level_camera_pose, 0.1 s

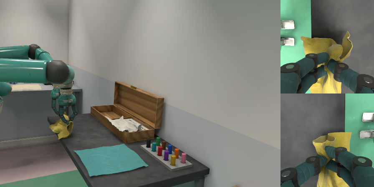R -351 423 1280, 5 100 5, -87 7 -48, 0, tips 0 -8 146, 12 2 147, -12 4 146. L -436 423 1424, 6 100 3, 88 -6 48, 0, tips 0 8 146, 12 -5 147, -12 -5 148. Base. Camera 508, 1 19 98, 100 -6 0
R412606570505600505413507452000t500500500i500500500m500500500 L391606606506600503588494548000t500500500i500500500m500500500 B500500500

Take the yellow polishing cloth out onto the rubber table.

R413606570505600504413507452000t500526485i500478488m500481490 L391606607505600503588494548000t500473484i500522488m500523487
